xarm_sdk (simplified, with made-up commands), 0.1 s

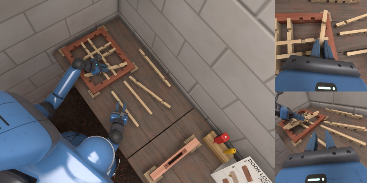R 426 -179 146, 90 23 -37, 25 -97 0, 28. L 626 14 90, 47 -52 -71, -74 -68 0, 15. Base. Camera 46 -312 1482, 35 5 -94, 37 -92 9
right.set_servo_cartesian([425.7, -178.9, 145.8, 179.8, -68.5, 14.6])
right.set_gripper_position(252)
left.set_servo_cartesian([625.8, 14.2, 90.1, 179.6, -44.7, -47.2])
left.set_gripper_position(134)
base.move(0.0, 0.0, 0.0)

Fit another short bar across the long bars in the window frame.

right.set_servo_cartesian([425.6, -178.9, 145.8, 179.7, -68.5, 14.6])
left.set_servo_cartesian([652.0, 39.3, 89.8, 180.1, -45.1, -38.5])
left.set_gripper_position(0)
